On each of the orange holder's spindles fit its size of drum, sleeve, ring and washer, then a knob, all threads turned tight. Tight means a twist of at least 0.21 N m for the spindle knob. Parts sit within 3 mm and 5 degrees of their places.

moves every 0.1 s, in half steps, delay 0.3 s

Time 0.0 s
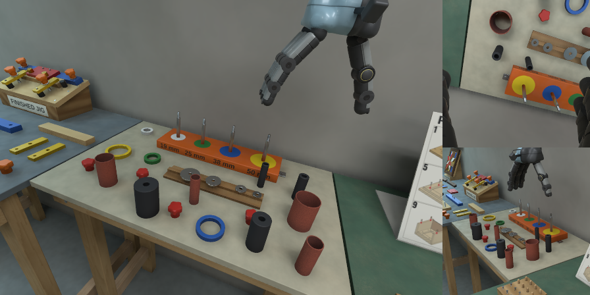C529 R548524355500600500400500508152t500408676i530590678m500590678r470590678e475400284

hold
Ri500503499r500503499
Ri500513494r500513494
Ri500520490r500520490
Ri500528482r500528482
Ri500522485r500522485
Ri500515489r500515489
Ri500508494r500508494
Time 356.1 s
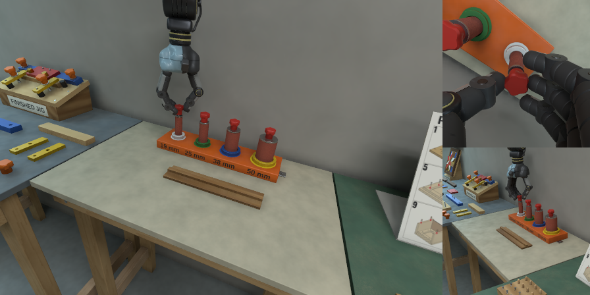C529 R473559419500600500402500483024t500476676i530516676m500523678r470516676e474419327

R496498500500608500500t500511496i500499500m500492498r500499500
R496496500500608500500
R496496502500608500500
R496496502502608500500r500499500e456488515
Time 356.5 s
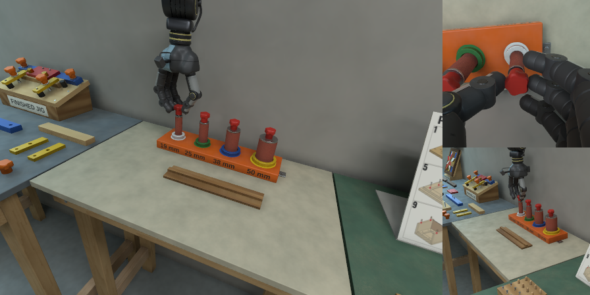C529 R473559419500600500415500553024t500476676i530516676m500523678r470516676e465415330

R496496502502608500500m500491497
R496496502500608500500
R496496502500610500500
R496496503500610500500
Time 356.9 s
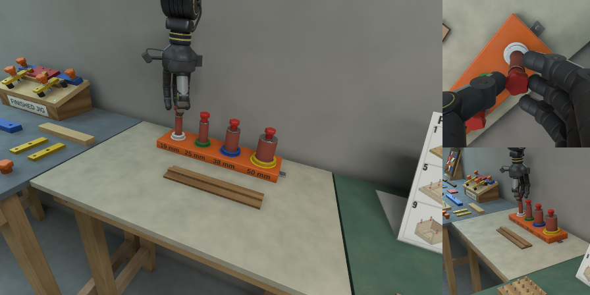C529 R473559419500600501474499597024t500476676i530515676m500524678r470515676e456413334

R496496503500608500500
R498496504500608500500m500490497
R498496504500608500500
R498494502502608500500
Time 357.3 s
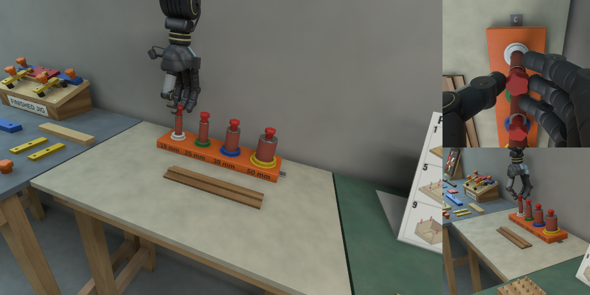C529 R473560419500600500547500588024t500477675i530515676m500524678r470515676e447411337

R498494504502608500500
R498494502500596500500t500507498m500493498
R498496502500556500500t500501500m500498500
R500496502t500499500m500499500
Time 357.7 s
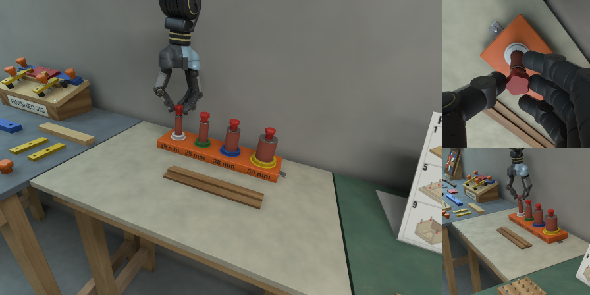C529 R473560419500600500594500533024t500477675i530515676m500524679r470515676e437411341

R500496500500498500500t500498500i500501500m500500499r500501500
R500498500500482500500t500498500i500502500r500502500
R500500500500448498500t500498500m500500499e527498489
R500500500500414498500t500496500i500505500m500503500r500505500
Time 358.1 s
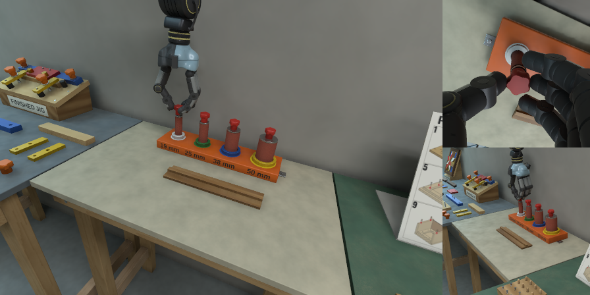C529 R472559419500600501600500499026t500477676i530515676m500526679r470515676e432411343

R502500498498396500500t500494500i500509501m500505500r500510501
R500500500498394500500i500510501r500510501
R500500500500394500500i500508501m500501499r500508501
R500500498500394500500i500505501m500498499r500505501
